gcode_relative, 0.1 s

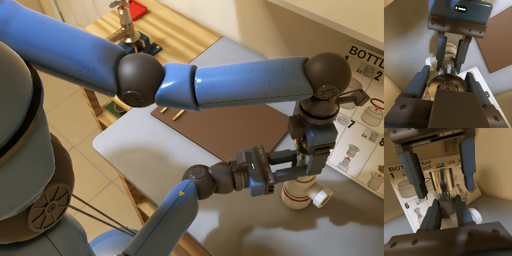R 534 -216 162, 90 -44 0, -44 -90 0, 31. L 540 -219 199, 0 0 -100, 46 89 0, 75. Camera 135 -481 884, 30 54 -79, 81 -58 -9

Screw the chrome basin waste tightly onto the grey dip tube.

T1 G91 G1 X0.0 Y0.0 Z0.0 A0.0 B0.0 C0.0 S20.0
T2 G91 G1 X0.0 Y0.0 Z0.0 A0.0 B0.0 C6.9 S75.4
